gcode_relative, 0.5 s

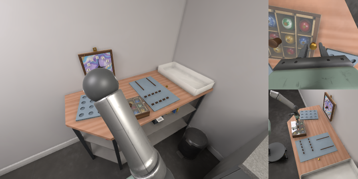R 547 -13 81, 1 0 -100, -12 99 0, 39. Camera 8 109 703, 69 -37 -62, -47 -88 0

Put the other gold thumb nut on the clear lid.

G91 G1 X-0.1 Y-1.0 Z29.3
